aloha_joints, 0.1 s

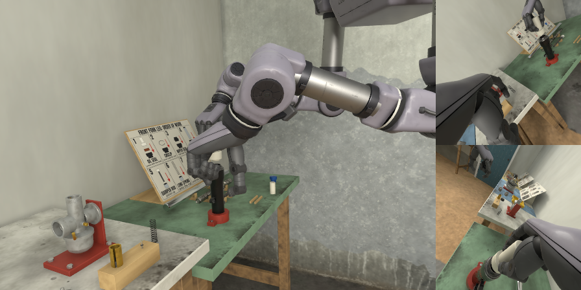R joints -5 4 119 31 -85 -38, 412 -203 237, 0 4 -100, 71 71 3, 20, tips 15 26 124, 22 60 125, 5 60 124, -12 43 56, -28 40 51. L joints -7 3 119 31 -79 -42, 417 198 233, 9 -4 -100, -69 72 -9, 34, tips 15 -13 112, 24 -80 113, 5 -43 74, -11 -40 66, -27 -37 59. Torso joints 598. Base. Camera 426 747 415, -3 -98 -18, -100 4 -6
[-0.122, 0.060, 2.079, 0.539, -1.382, -0.732, 0.35, 0.015, -0.013, 0.112, 0.024, -0.080, 0.113, 0.005, -0.043, 0.074, -0.011, -0.040, 0.066, -0.027, -0.037, 0.059, -0.083, 0.078, 2.075, 0.542, -1.488, -0.655, 0.20, 0.015, 0.026, 0.124, 0.022, 0.060, 0.125, 0.005, 0.060, 0.124, -0.012, 0.043, 0.056, -0.028, 0.040, 0.051, 0.598, 0.000, 0.000, 0.000]

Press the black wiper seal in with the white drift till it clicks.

[-0.122, 0.060, 2.079, 0.539, -1.382, -0.732, 0.36, 0.015, -0.013, 0.111, 0.024, -0.080, 0.113, 0.005, -0.043, 0.074, -0.011, -0.040, 0.066, -0.027, -0.037, 0.059, -0.082, 0.077, 2.075, 0.541, -1.488, -0.656, 0.05, 0.018, 0.053, 0.115, 0.021, 0.045, 0.119, 0.005, 0.048, 0.117, -0.012, 0.043, 0.056, -0.027, 0.040, 0.051, 0.598, 0.000, 0.000, 0.000]
